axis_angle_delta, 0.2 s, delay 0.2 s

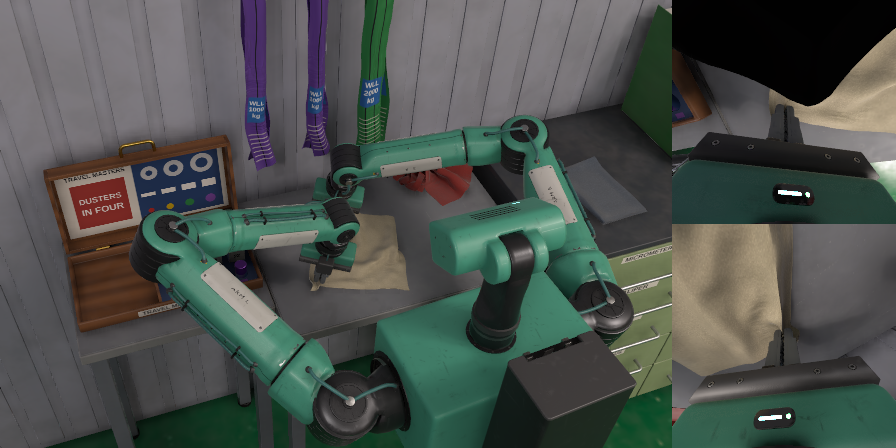R 655 17 17, 23 6 -97, 48 86 17, 3. L 497 109 19, 20 8 -98, -50 -85 -17, 3. Base. Camera -528 554 1282, 65 -30 -70, -40 -92 3

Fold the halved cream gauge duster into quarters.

right position: 0.4 0.6 0.8; gripper: 3.9
left position: 0.3 0.6 0.9; rotation: -0.04 0.10 0.99 0.5; gripper: 3.9
base: 0.0 0.0 0.0
